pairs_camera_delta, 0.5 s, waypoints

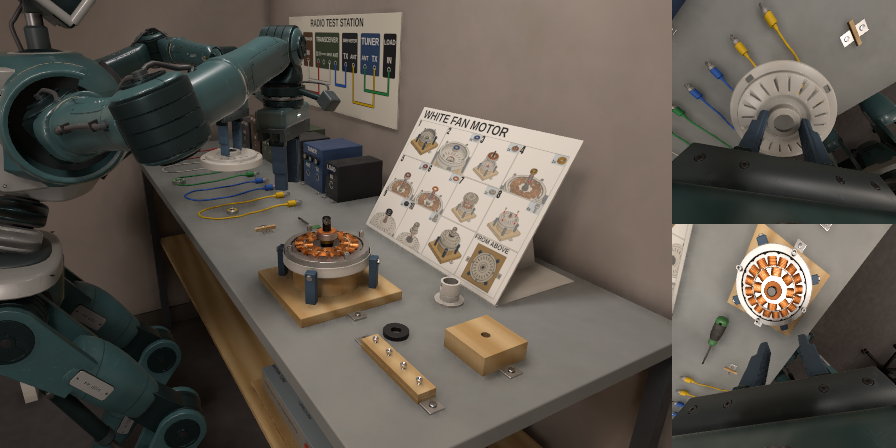R -81 -75 848, 1 93 36, -29 34 -89, 40. L -260 -188 1261, -2 93 37, -38 34 -86, 44. Base. Camera 436, 0 -93 -36

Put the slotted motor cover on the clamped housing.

R: position x=-1 y=+0 z=+0 rotation rx=+0.1 ry=+0.0 rz=+0.0 | L: position x=+14 y=+5 z=-25 rotation rx=+0.5 ry=+0.2 rz=-0.4 grip=-10 | base forward=+0 left=+0 turn_left=+0.0
